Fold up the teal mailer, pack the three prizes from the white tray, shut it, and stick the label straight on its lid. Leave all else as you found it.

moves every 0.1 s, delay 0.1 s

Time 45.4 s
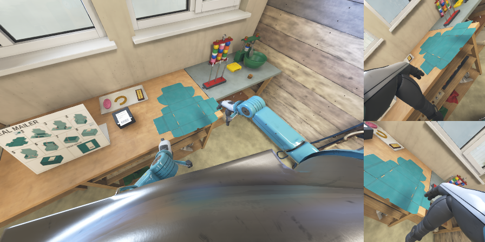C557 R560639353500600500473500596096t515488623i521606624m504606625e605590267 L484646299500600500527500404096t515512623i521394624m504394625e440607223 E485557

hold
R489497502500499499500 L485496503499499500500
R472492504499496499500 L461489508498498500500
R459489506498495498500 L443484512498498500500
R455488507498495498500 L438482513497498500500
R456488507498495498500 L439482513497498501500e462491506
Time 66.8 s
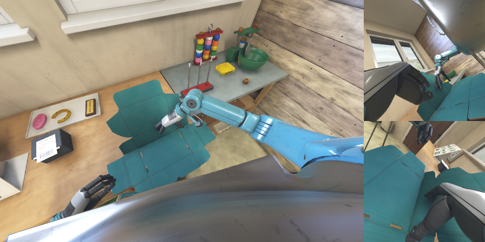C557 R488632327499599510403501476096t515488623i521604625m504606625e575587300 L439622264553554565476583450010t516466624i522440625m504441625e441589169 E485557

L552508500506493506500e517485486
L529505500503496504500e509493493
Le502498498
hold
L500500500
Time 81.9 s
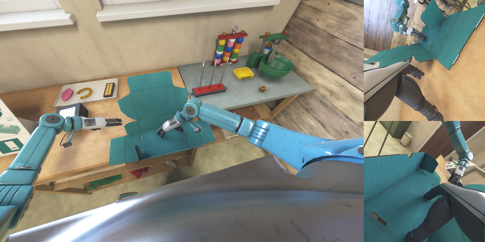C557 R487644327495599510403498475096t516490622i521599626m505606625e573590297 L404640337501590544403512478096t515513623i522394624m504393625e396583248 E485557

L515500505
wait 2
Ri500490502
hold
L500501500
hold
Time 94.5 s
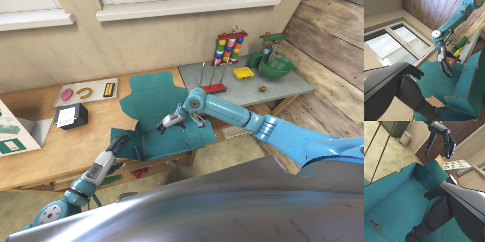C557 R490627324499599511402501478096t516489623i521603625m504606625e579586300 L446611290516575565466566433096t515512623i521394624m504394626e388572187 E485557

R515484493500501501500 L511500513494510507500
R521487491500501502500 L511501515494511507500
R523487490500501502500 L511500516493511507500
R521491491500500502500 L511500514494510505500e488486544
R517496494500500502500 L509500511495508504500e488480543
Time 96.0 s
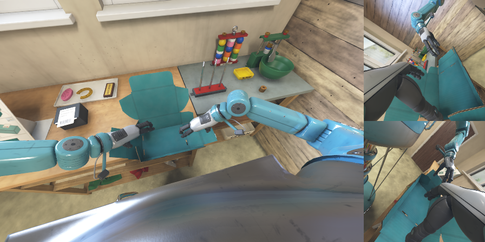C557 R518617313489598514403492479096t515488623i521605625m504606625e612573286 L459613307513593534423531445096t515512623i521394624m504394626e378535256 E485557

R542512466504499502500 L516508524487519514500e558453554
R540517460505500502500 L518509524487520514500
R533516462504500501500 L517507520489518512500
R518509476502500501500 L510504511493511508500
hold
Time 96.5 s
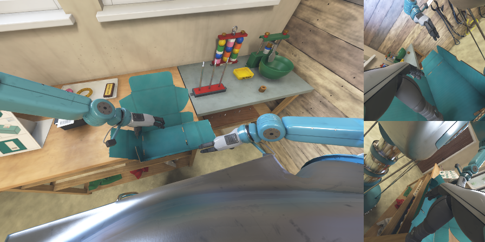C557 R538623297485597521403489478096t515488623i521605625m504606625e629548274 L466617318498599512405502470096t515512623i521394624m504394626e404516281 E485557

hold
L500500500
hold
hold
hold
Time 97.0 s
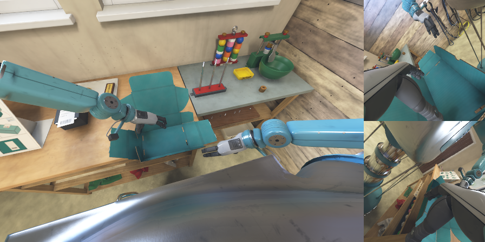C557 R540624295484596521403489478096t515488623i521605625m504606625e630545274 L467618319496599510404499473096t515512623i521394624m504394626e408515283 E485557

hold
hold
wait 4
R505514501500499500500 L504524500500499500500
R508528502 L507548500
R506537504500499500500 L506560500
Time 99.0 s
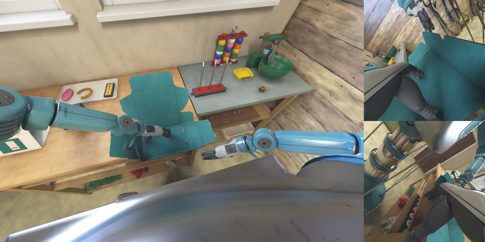C557 R542640296484596521403489477096t515488623i521605625m504606625e627557272 L469645320499599512404502472096t515513622i521394624m505396624e408542285 E485557

hold
Lm499493502
Lt501499500
Lm499492501
hold
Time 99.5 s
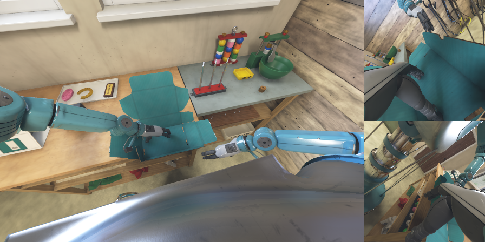C557 R542640297484596521403489477096t515488623i521605625m504606625e628557272 L469644320499599512404503472096t515512623i521394624m505396626e408542285 E485557

hold
Lm498492500
Lt501499500m498491500
hold
R498501509 Lt501498500
R494502531499500499500 Lm498490499
R490502548498500499500 Lt501496500
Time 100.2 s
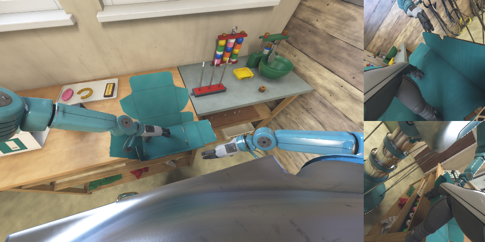C557 R542640298484596521403489477096t515488623i521605625m504606625e627558273 L469644320499599512404503473096t515512622i521394624m504395626e408542285 E485557

R488500546496500500500 Lt502496501
R486499535496500499500 Lt502495501
R482498527496500499500 Lm499496500
R477497522497501499500
R471496515497501498500 Lm501501501
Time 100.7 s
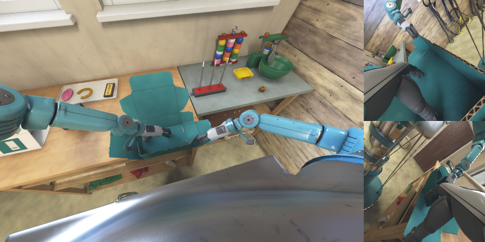C557 R535640317485598515403489476096t515488623i521605625m504606625e618570279 L469645320498599511404501472096t515513622i521394624m503387624e409542286 E485557

R469497508497501497500 Lm501504502
R472498501498501497500 Lm501506502
R477499496498500497500m500501500 Lm502508502
R481500493499500497500 Lm502509502
R483501492499500497500 Lm502511503
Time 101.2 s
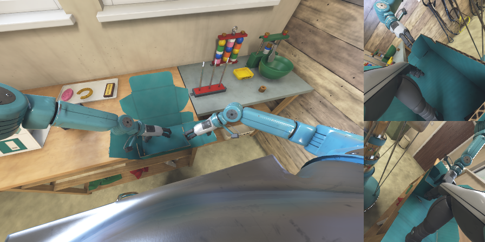C557 R521638320490599511403493478096t515488623i521604625m504606625e608579286 L469645320497599511404501472096t516513622i521394624m503385624e409541286 E485557

R485503490499501498500 Lm502512503
R488503489499500498500i500503499 Lt500494502i500501500m502514503
R491504490499500498500 Li500502500m502515503
R493504492500500498500i500503499 Li500503501m503516503
R495503493i500502499 Lt500493501i500504501m503516503
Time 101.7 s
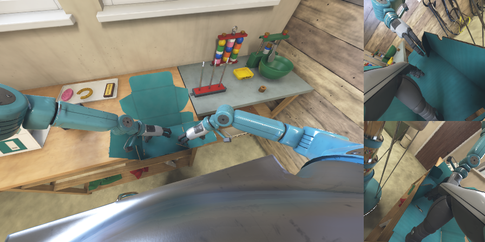C557 R514639314494599510402497478096t515488623i521605624m504606625e603583287 L469645320498599511404501472096t516514622i521395624m503388624e409542286 E485557

R496502495 Lt500494501i499506502m503516503
R498502498499500500500 Li499507502m503516503
R502501503i501503499 L497512497498500502500t500494502i499508502m502516503
R511497515500500502500 Li499508502
R520494523501500504500i501504499 Lm502512502
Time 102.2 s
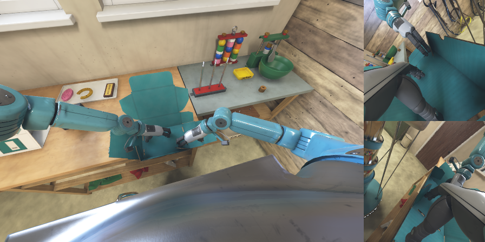C557 R513640312495599510402497478096t515488623i520604625m504606625e602584286 L470644320499599512404502472096t515513622i521399625m504395625e408542285 E485557

R527496522502499505500 Lt500494501i499508502
R531500521501499505500i501500500 Lm502511502
R535504529498500503500i500499500 Li499508502m502510502
R536505539497500501500i500498501 Li499509502
R535504545498500501500
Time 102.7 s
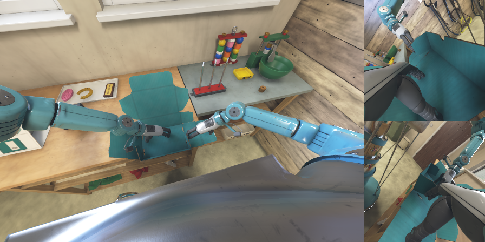C557 R527639324488599510403490478096t515488623i522607624m504606625e610576286 L470644320499599512404502471096t515512622i521400626m504395625e408542286 E485557

R531502546502500501500
R526501548509500502500 Lm502510502
R518502550515500503500 Lm503509502
R506502551516500503500
R494502552516500503500
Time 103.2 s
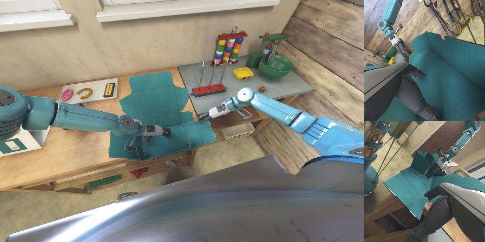C557 R542640348484597519403488477096t515488623i521606624m504606625e607576290 L470644320499599512404502472096t515512622i521400626m504395625e408542285 E485557

R485502551515500503500 Li500508501
R476502543512500502500 Lm502508502
R462501522
R456500503500500500500 Lm502508502
R471500496 Li499509502
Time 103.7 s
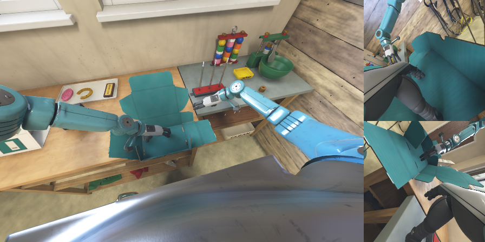C557 R532640370479590539404489474096t515488623i521606624m504606625e592581299 L470644320499599511404502471096t515512622i521400625m504395625e408542285 E485557

Li499510502m502507502
hold
Lt501496501
Li500510502
hold
Lm502506502
R499502500
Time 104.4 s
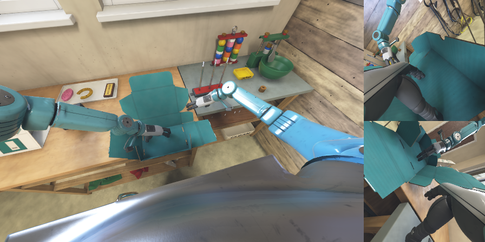C557 R525640369479590538404489474096t515488623i521606624m504606625e589582300 L470644320499599512404502471096t515512622i521401626m504395626e408542285 E485557

Lt501495501
Lm502505502
hold
hold
Lm502505501
hold
hold
Lm501504501
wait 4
R500501500499500499500
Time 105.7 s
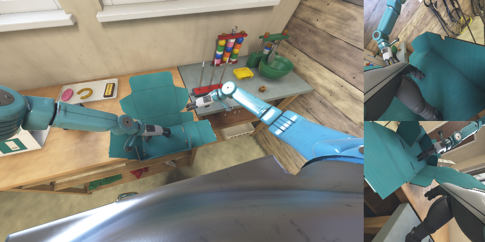C557 R525640369479590538404489474096t515488623i521606624m504606625e589582300 L470644320499599511404502472096t515511623i520401626m504394626e408542285 E485557

R499500496491500497500e498493508
R499499489482500495500e495489513 Li501509502m501503501
R502499478478500494500 Lm501503501
R504501470479500495500 Lm501503500
R507502473487500497500
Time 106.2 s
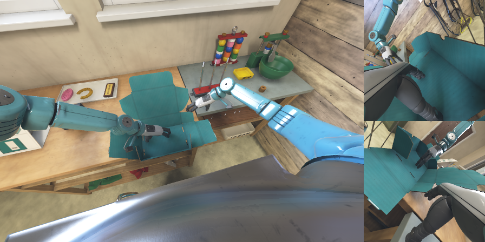C557 R525640361486598516403489477096t515488623i521606624m504606625e588579303 L470644320499599511404502471096t515511623i521401626m504394626e409542285 E485557

R507502479
R506500479
R503497476
R497495472
R490493472 Lm500502501
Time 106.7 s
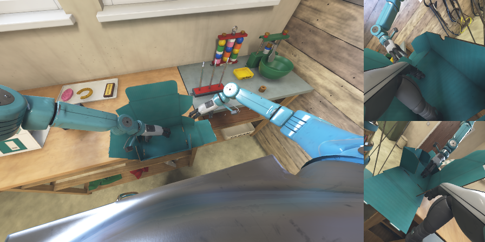C557 R528639348487599508403490478096t515488623i521605624m504606625e596579298 L469644320499599511404502472096t515511623i520401626m505395625e409542285 E485557

R481493476499500499500
R476495481i501502499 Li502509502
R474496488500500499500 Lm500501500
R476498493501500498500
R478500498501500497500i500502499 Li502508501
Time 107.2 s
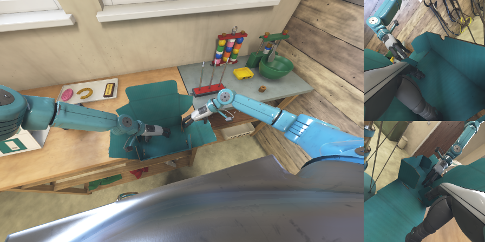C557 R518636337490599508403492478096t515488623i521603625m504605626e599579295 L469644320499599511404502471096t515510623i520401626m505395625e408542285 E485557

R480503501500500497500m501502499
R482504503500500497500
R484505504m500502499
R486505505501500498500m500502500 Li502510502
R488505506 Lm499500501
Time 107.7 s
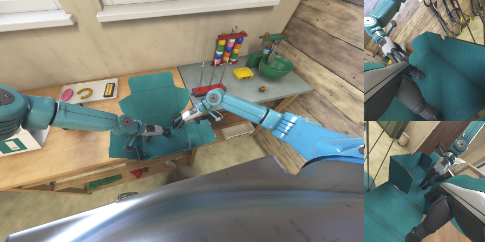C557 R509638337494599509402496478096t516488623i521602626m505606625e591582298 L469644320499599511404502471096t515510623i520400625m505394625e409542286 E485557

R491504505500500499500m499502500 Li502511503
R494504504m499502500
Li502510502
R501501501
R513496497500500501500 Li503509501
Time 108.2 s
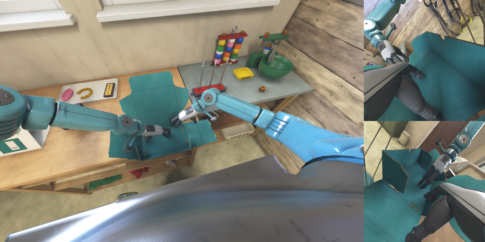C557 R505639339495599510402498478096t516488623i521602626m504607625e586583300 L469644320499599511404502471096t515510623i520401626m505394625e409542286 E485557

R525492494499500503500 Li503509502
R533493496499500505500m500499500 Lm499499501
R536498500499500505500
R543505496499499504500e532487484
R549509489499500503500m500499500 Lm498499500
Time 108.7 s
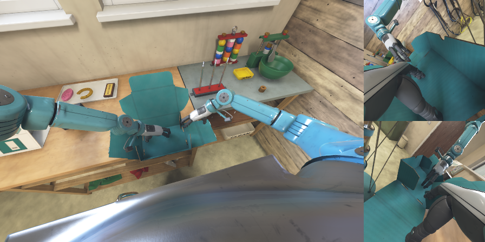C557 R520636337489599509403491478096t516488623i521602626m504607625e598580295 L469644320499599511404502471096t515510623i521401626m505394626e409542285 E485557

R549502482498506506500
R544493477498513510500
R531490473497517514500
R519491471497519516500e533472465
R513492472497520516500
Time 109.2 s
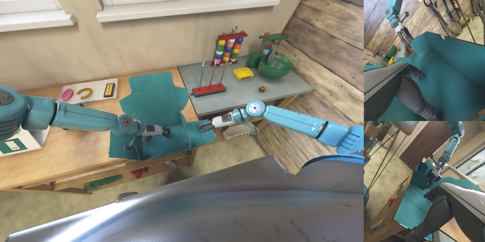C557 R541635325473596509404474497096t516488623i521602626m504607625e619569279 L469644320499599511404502471096t515510623i521401626m503393625e408542285 E485557

R511493474497519514500 Lt501497500i502508501
R510495475497518514500
R509495476497517514500 Lm501500500
R509497483498513510500
R505499492 Li501510503
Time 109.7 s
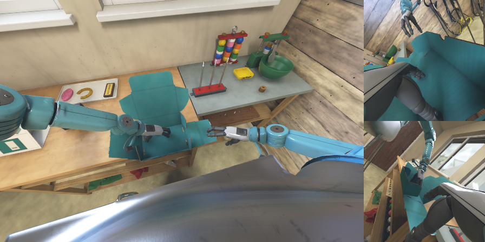C557 R546630312454587517417451528096t516488623i521602626m504607625e628562258 L469644320499599511404502471096t515510622i521400625m503393625e409542286 E485557

Li501511503
Li501510502m501501500
hold
Li501508501m501501500
Lm501501500
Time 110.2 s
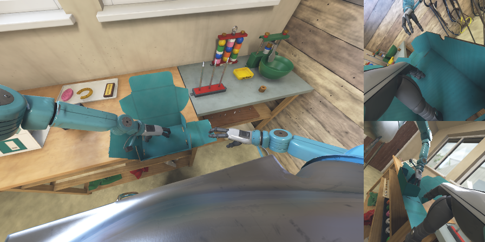C557 R546630311453586518419450530096t516488623i521602626m504607625e628563252 L469644320499599511404502471096t515510622i521400626m504393625e409542285 E485557

hold
Li501509502
Lt502497501i501510502
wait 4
R499505499503508504500t500510501i500498500m500494500
R498511497506515507500t500516502i500492500m500489500 Lm499500500
R499513495508519509500t500516501i500491499m500488500
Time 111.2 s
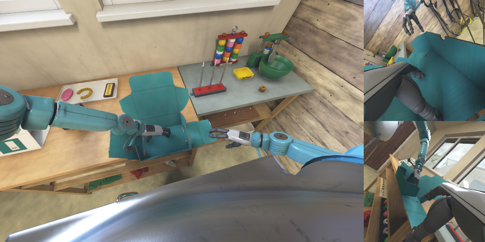C557 R546631310451584523423446535093t516493624i521599626m504604625e627566248 L469644320499599511404502472096t516510622i521401626m505394625e408542285 E485557

R498513496508519509500t499514500m500488500e452540435
R498513496508519509500t499512500i500493499m500488500e441537439 Lt503497500
R497513496508519509500t500506500i500489500m500488500e437530450
R497513497508519509500t500504500i500494500m500494500e437524461
R496514498508519509500t500502500i500495500m500495500e437521471 Lt503497501
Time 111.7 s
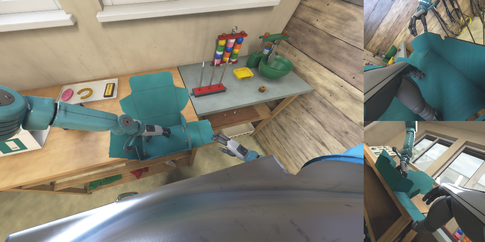C557 R545638309451570552448429547058t515512624i521584625m504585625e602585218 L469645320499599511404502472096t515510622i521400626m504394625e409542285 E485557

R495514502507519509500t500503500m500499500
R493514506507517508500t501511499i500493500m500497500 Lm501500500
R490512516505511506500t500501500i500499500m500499500
R489509525502505503500t500508499i500493499m500495499 Lt504497501
R490505530t500495500i500501500m500499500
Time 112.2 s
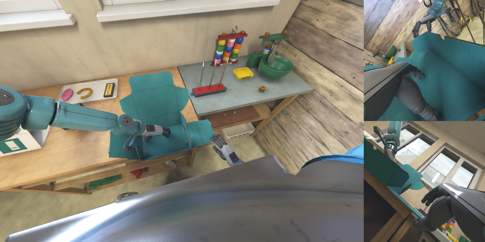C557 R542643313459557572472418549048t515518624i521580625m504581625e573594211 L470644320499599511404502472096t516510622i521400626m504394625e409542286 E485557

R492501529e502510519
R495491518499500499500e508503509
R498480507
R497472501499499499500
R494467500498498500500
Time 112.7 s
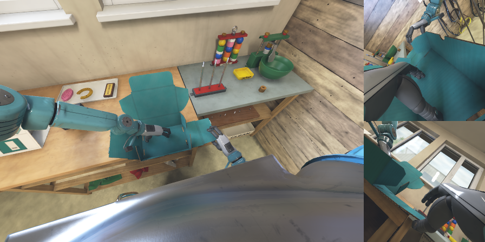C557 R539639322460558571472418550052t516514624i521580625m504580625e573598217 L469644320499599511404502472096t516510623i521400626m505394625e408542285 E485557

R489462499498497500500t499500500
R482460497498497499500t499500501e526488494
R474463495498495498500
R468469494497493498500
R462476494496492497500t500502500
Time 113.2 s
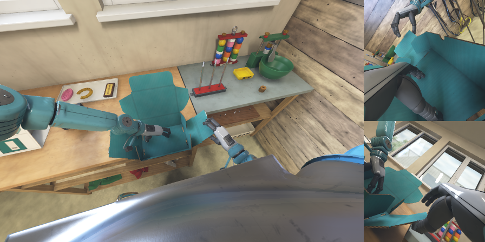C557 R530620320457561566466421551054t514512625i521580625m504580625e585592214 L469644320499599511404502472096t516510623i521400626m505394625e409542285 E485557

R459483494495491497500t501502500
R459492493495491497500t502502500
R462499493495491496500t503502500e518504545
R465504493495492496500e508507540
R470508494496494496500e501508533
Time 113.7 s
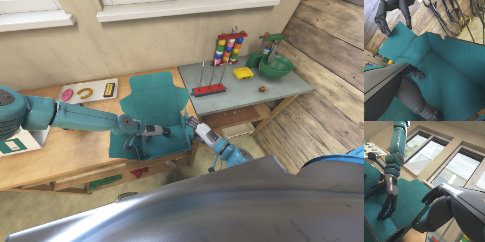C557 R509614316452569554453428551051t513514625i521580625m504581625e601592232 L469644320499599511404502472096t516510623i521400626m505394625e408542285 E485557

R482507497497497498500t504500500e498506519
R493505500t505498500m499498500
Rt507498500m499497500
Rt508497500m499496500
R499503502
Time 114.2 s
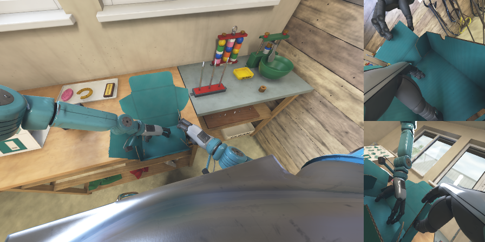C557 R503615314452572550449431551050t511516624i521580625m505583626e602594242 L469644320499599511404502472096t516510623i521400626m505394625e408542285 E485557

Rt509496501m499496500
Rt509496501
Rt510496501m499496499
Rt510496501
Rt510496501
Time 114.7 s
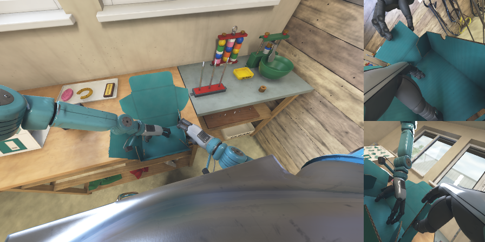C557 R503615314452572549449431551051t513515624i521580625m504581625e602594242 L469644320499599511404502472096t516510623i521400626m505394625e408542285 E485557

Rt510496501
Rt510495500
Rt510495500
hold
hold
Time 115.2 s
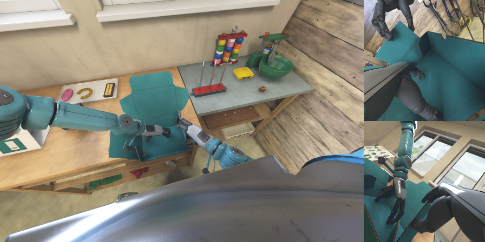C557 R503615314452572549449431551052t515513624i521580625m504580625e602594242 L469644320499599511404502472096t516510623i521400626m505394625e408542285 E485557

hold
hold
hold
hold
Rt509498501
R501502501t509495500i500503500m499501500
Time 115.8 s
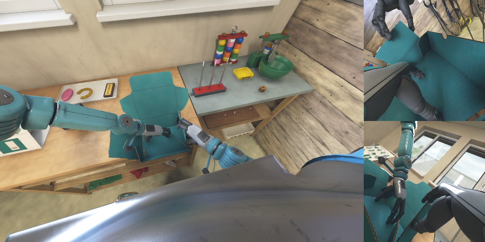C557 R503615314452572550449431551053t516512624i521580625m504580625e602594242 L469644320499599511404502472096t516510623i521400626m505394625e408542285 E485557

R514499504501503503500t509488500i500509500m499507500
R528496507503506505500t509480499i500514500m499515500
R538498509504509505500t506475497i500515500m499523499
R542502509505510505500t502475494i500514500m499526498
R542509505505509504500t497483495i500510500m501514500
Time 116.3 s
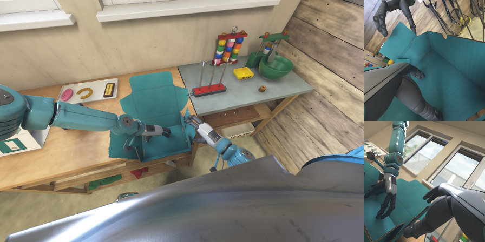C557 R515614317452567557457426552092t524490623i521596626m503599625e602591231 L469644320499599511404502472096t516510623i521400626m505394625e408542285 E485557

R539513497504508503500t493499500i500508499m501504501e463494450
R530508481503506502500t492506503e470486453
R518499470500504501500t494508503e483478458
R496496478488502503500m500499500
R476497495477502507500
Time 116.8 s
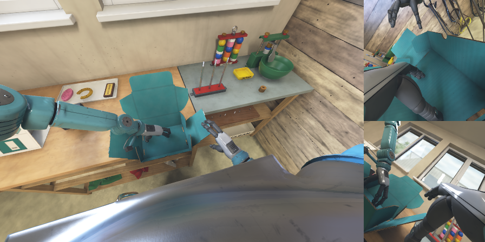C557 R530616309456564563466423554096t516486622i521606624m504607626e588585206 L469644320499599511404502472096t516510623i521400626m505394625e409542286 E485557

R470499509471502509500
R473502515470502509500e552507588 Lm499500500
R479505521469501509500e539503599
R485507526471501508500e525496594
R490505522478501505500e516489576
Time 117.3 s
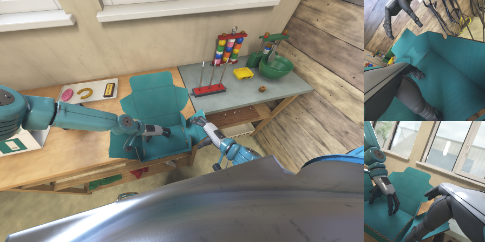C557 R516617313445579527478455587096t515487623i521606624m504607626e610586239 L469644320499599511404502472096t516510623i521400626m504394625e409542285 E485557

R494503515487501503500e511484558
R495502510491500503500e509480550 Lt503497500
R495502509492500503500e507476549
R496502510492500502500e503473549
R496502510492500502500e500471548
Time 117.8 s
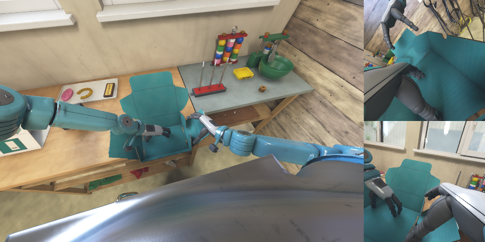C557 R513619319440580509481475595096t515487623i521606624m504607626e616578271 L469644320499599511404502472096t516510622i521400626m504394625e409542285 E485557

R496502509491500502500e497468547
R495502509491501503500e493467545
R496502510491501503500e490467541
R496503509491500502500e487467538
R497503510492500502500e485468534
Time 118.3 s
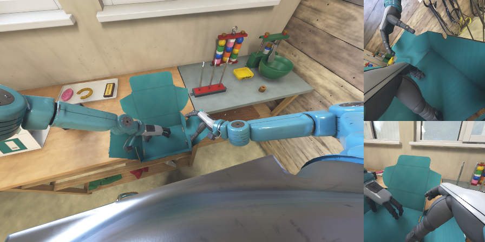C557 R511620323436577498484489598096t515487623i521606624m504607626e614562294 L469644320499599511404502472096t516510622i521400626m504394625e409542285 E485557

R496502510492500502500e484470530
R497503510491500502500e484473525
R496503510491500502500e484476521
R497502509493501501500e486482516
Re492490509
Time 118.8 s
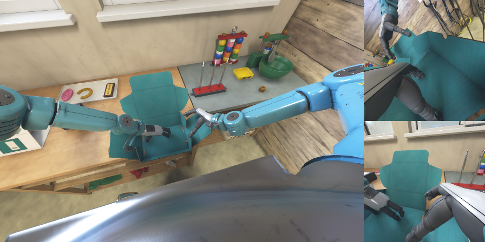C557 R509621328433573487484503599096t515487623i521606624m504607626e606547309 L469644320499599511404502472096t516510622i521400626m504394625e409542285 E485557

R499501502499500500500
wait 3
R500501501
Ri500501500
Rt500494497i500508496m500504497
Rt500486492i500516490m500513492
